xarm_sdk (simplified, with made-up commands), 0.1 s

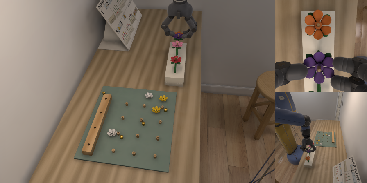R 666 -421 168, -3 -4 -100, -99 -14 3, 35, tips 0 -31 159, 15 26 160, -15 26 160. Base. Camera 427 575 817, 31 -63 -71, -92 -38 -6
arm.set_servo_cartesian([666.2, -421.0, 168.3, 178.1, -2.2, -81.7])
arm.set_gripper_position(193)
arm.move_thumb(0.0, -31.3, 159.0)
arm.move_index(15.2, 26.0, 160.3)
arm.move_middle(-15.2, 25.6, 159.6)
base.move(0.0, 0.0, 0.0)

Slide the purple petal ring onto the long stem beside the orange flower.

arm.set_servo_cartesian([666.3, -420.9, 168.4, 178.1, -2.2, -81.7])
arm.set_gripper_position(111)
arm.move_thumb(0.0, -28.5, 158.3)
arm.move_index(15.2, 24.7, 159.3)
arm.move_middle(-15.2, 25.1, 159.6)
